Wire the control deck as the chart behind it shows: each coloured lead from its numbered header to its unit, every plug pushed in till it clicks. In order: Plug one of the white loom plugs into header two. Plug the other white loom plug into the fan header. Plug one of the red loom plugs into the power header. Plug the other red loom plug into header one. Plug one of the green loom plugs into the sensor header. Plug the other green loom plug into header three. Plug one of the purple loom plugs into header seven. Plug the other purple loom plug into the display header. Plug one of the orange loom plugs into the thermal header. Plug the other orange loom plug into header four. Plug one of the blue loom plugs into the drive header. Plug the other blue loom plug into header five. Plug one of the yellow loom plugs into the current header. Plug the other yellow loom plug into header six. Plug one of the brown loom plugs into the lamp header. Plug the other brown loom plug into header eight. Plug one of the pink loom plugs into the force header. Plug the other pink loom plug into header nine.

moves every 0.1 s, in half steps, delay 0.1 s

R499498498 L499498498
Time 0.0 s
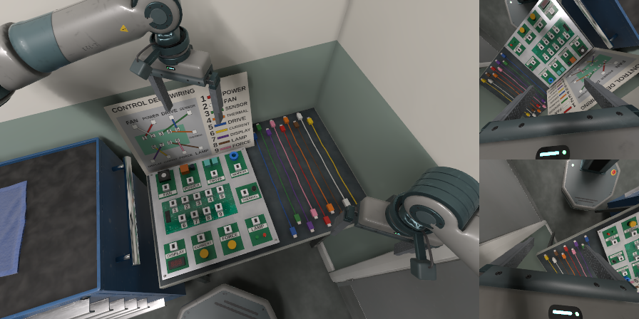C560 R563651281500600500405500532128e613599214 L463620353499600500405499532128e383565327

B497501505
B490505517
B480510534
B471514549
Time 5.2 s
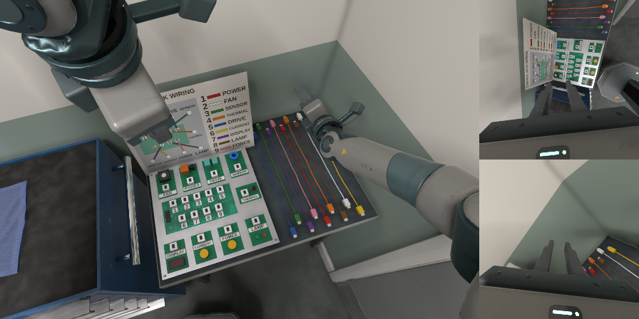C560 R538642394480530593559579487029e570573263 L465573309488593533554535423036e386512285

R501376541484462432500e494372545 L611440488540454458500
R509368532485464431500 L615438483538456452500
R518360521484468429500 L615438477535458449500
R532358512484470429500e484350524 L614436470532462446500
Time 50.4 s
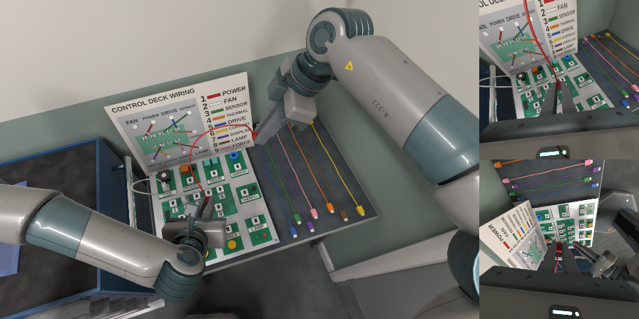C560 R501620333458591499501499400015e565571257 L466659309500569572600499501011e388583279

R405614534500484518500 L355522464498472501500e419504498
R404612533500484518500 L360532478498472501500e421516500
R403614531499484517500 L380554508498472501500e433536508
R402614527500484516500 L409572542498474501500e449556515
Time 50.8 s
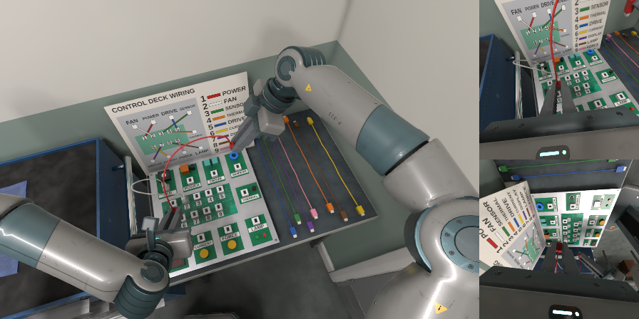C560 R485641340449586494512500401015e558584270 L441662303489570571599499516011e373584278

R402612524500484516500 L448586571498480501500e474570522
R402612518499484514500 L478588588498484501500e497574524
R400612510499484514500 L497574579
R397610500498486513500 L503554558500494500500
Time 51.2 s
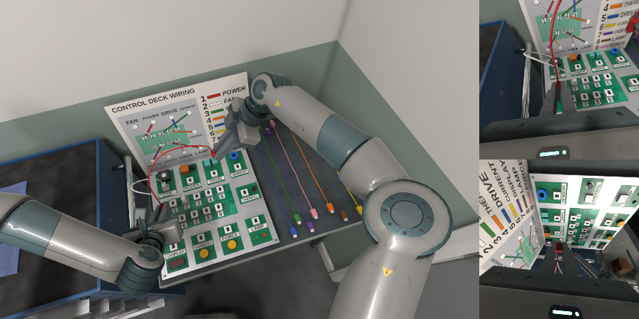C560 R472657343444582489520500402015e552593277 L433674312481571568596500527011e370592281

R395608485498488513500 L502528533502498499500
R397600475498490510500
R414580474499492508500
R439556479
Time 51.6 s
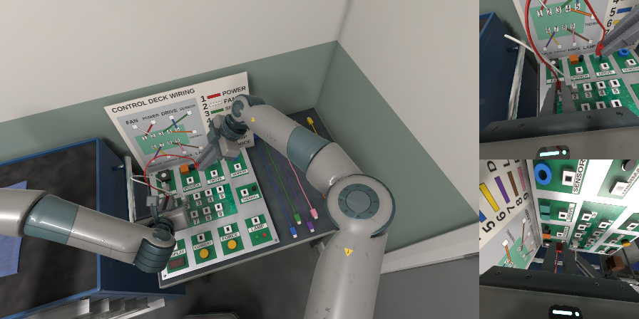C560 R456674343440578483527500404015e543605284 L433681319479570568596500529011e371598283

R465530488
hold
L500498497
hold
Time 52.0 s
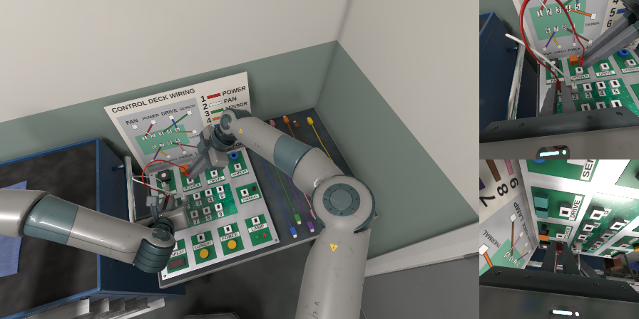C560 R448681340439577482529500404015e540610286 L433681319479570568596500529011e371598283

hold
hold
R499498498
hold
R502500499 L502498499
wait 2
R499498498
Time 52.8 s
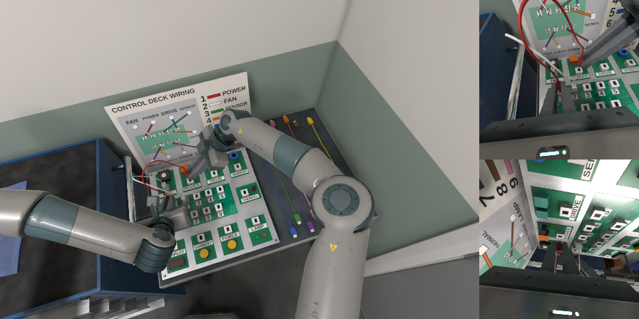C560 R448682341439577482529500404015e540610286 L434681319479570568596500529011e371598283

hold
hold
R495506494 L497508497
R493514492 L497516497
R493522492 L497522497
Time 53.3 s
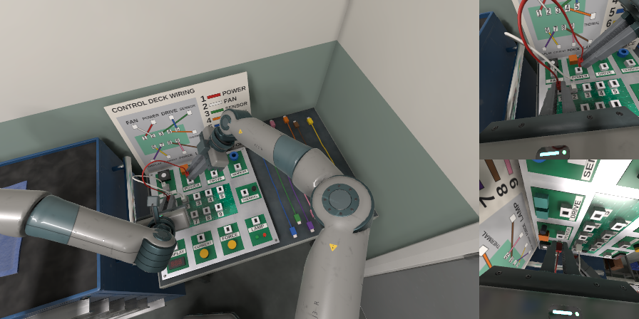C560 R448682340439577482529500404015e540611286 L434681319479570568596500529011e371598283

R495522497 L497522497
R497520497 L500520497
R497518497 L500518497
R499516496 L500518497
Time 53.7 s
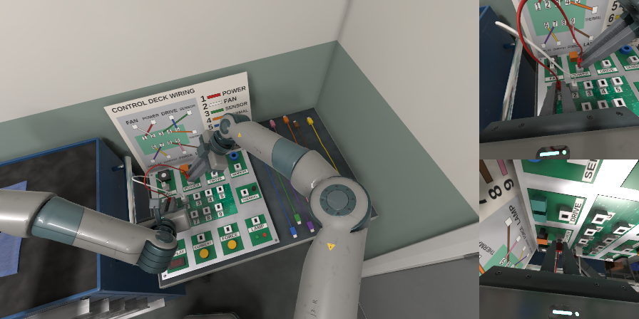C560 R447686340439577482529500404015e539612287 L434685319479570568596500529011e371601284

R500518497 L499518498
R500524497 L499522498
R499528498 L499522498
L499520498
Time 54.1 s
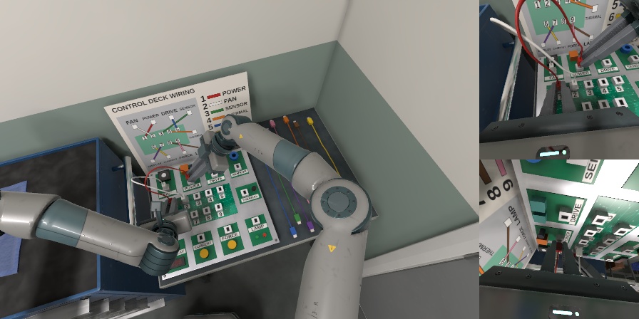C560 R447686340437576482529501404015e540614287 L434687319479569569596500529011e372603284

hold
hold
R500508497 L499508498e502498499
R500490497 L499504498
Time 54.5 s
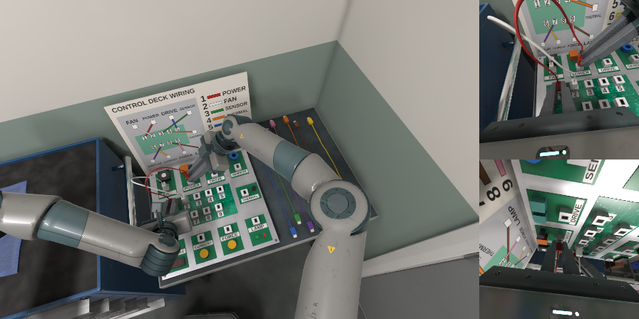C560 R447686340436575482529501404015e540615287 L434687319479569569596500529011e373604284

R502484496 L499502498
R502484496
R502486496
R502496496
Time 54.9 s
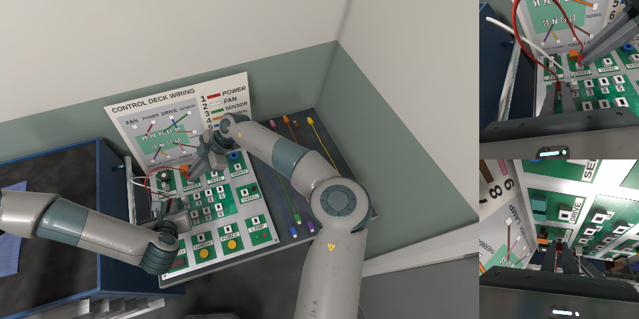C560 R447684340439577482529500404015e540612287 L434687319479570569596500529011e373602284

R500504497
R499510498
R499512498
R499514498
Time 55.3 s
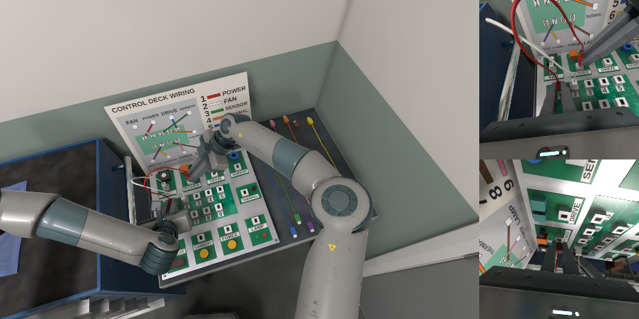C560 R448685340439577482529500404015e540612287 L434687319479570569596500529011e373602284

R499514498
R499518498
R497522497
R499524496
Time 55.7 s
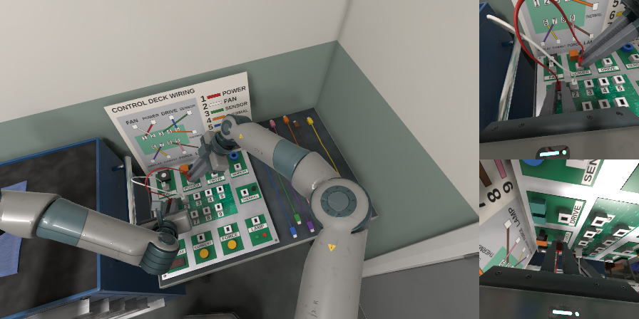C560 R448687340438576482529501404015e540614287 L434687319479570569596500529011e373602284

hold
hold
hold
L499498498500500500500
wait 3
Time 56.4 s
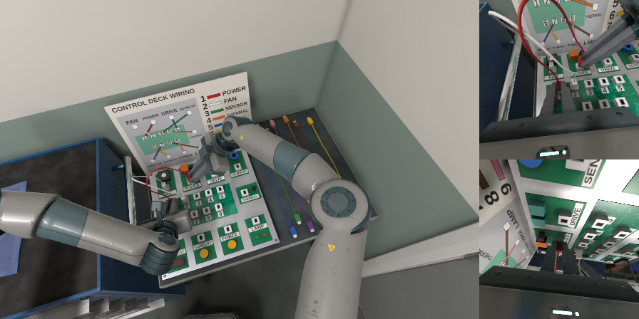C560 R448688340437576482529501404015e540615287 L434687319479570569596500529011e373602284

R497508497500498497514 L499502498499500498514
R497504497500498497511 L499502498499500498511
R496492498
R502480499 L498492494
